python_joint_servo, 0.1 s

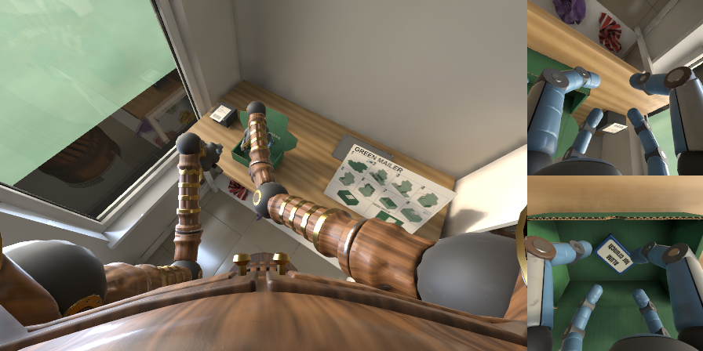R joints -49 41 55 61 -33 -87 -8, 731 21 934, 1 0 -100, 98 19 1, 97, tips 0 -58 179, 43 0 179, -1 58 179, -44 0 178. L joints -18 -1 17 118 -1 -96 -43, 607 238 1028, 36 1 -93, -68 69 -25, 66, tips 0 42 178, 43 0 179, 0 -43 179, -42 0 178. Torso joints 611. Base. Head -1 62. Camera 102 1 1836, 47 -1 -88, -2 -100 0
right.servo_j([-0.848, 0.724, 0.953, 1.057, -0.568, -1.520, -0.131])
right.gripper.move(0.097)
right.move_thumb(0.000, -0.058, 0.179)
right.move_index(0.043, 0.000, 0.179)
right.move_middle(-0.001, 0.058, 0.179)
right.move_ring(-0.044, 0.000, 0.178)
left.servo_j([-0.312, -0.013, 0.295, 2.062, -0.010, -1.682, -0.748])
left.gripper.move(0.066)
left.move_thumb(0.000, 0.042, 0.178)
left.move_index(0.043, 0.000, 0.179)
left.move_middle(0.000, -0.043, 0.179)
left.move_ring(-0.042, 0.000, 0.178)
torso.move(0.611)
base.move(0.000, 0.000, 0.000)
head.move(-0.016, 1.081)

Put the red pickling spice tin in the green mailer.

right.servo_j([-0.919, 0.683, 0.984, 1.243, -0.561, -1.628, -0.183])
right.gripper.move(0.099)
right.move_thumb(0.000, -0.059, 0.178)
right.move_index(0.044, 0.000, 0.179)
right.move_middle(0.000, 0.059, 0.178)
right.move_ring(-0.045, 0.000, 0.179)
left.servo_j([-0.313, -0.013, 0.294, 2.062, -0.011, -1.683, -0.747])
left.move_thumb(0.000, 0.042, 0.179)
left.move_index(0.043, -0.001, 0.179)
head.move(-0.014, 1.081)
